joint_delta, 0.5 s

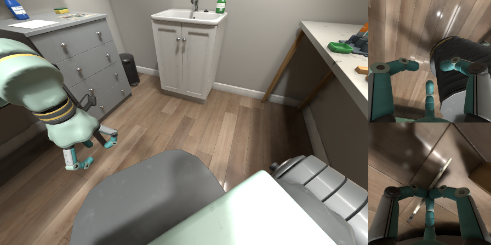R joints -6 35 -95 42 -46 -15 11, -42 -398 19, 1 -1 -100, -73 68 -1, 4, tips 0 -13 132, 7 4 132, -7 5 132. L joints 105 30 -87 122 -110 113 -35, 378 97 718, 0 0 -100, -1 -100 0, 46, tips 0 31 133, 27 -15 133, -27 -15 132. Torso joints 21. Base. Head -28 48. Camera 92 -38 1054, 59 -31 -74, -47 -88 0

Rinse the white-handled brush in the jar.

R587641378799789341345496t500503498i496498497m504497497 L500500500500500500500499t500500500i499500500m501500500 B500500500 E500500
